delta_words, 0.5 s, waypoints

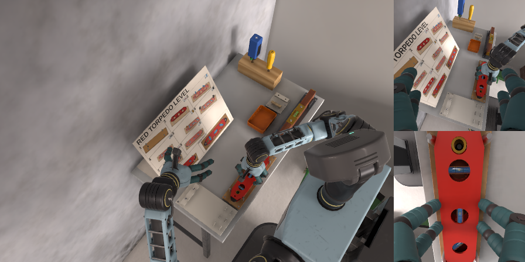R 168 1370 550, 0 100 -1, -79 0 61, 48, tips 19 -32 131, 19 33 131, -19 33 131, -19 -32 131. L -57 1024 456, 33 63 70, 93 -9 -35, 112, tips 19 66 131, 19 -66 131, -19 -66 131, -19 66 131. Base. Camera 2204, -3 88 48, 100 3 0

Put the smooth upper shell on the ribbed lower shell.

R down 2 near 1 open 10t500494500i500505500m500505500r500494500 L right 0 B500500500
